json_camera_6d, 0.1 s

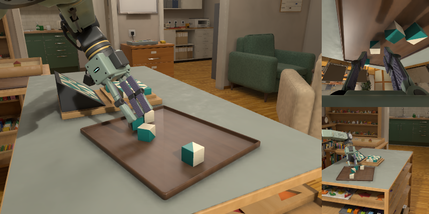R -59 9 590, 52 85 3, 45 -30 84, 45. Base. Camera 272, -2 -94 -33
{"arm": {"position": [-0.059, 0.009, 0.590], "rotation": [-0.726, 0.429, 0.538, 0.446, -0.302, 0.842], "gripper": 0.045}, "base": [0.000, 0.000, 0.000]}

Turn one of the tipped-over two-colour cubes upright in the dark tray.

{"arm": {"position": [-0.058, 0.011, 0.590], "rotation": [-0.724, 0.427, 0.541, 0.451, -0.300, 0.841], "gripper": 0.045}, "base": [0.000, 0.000, 0.000]}
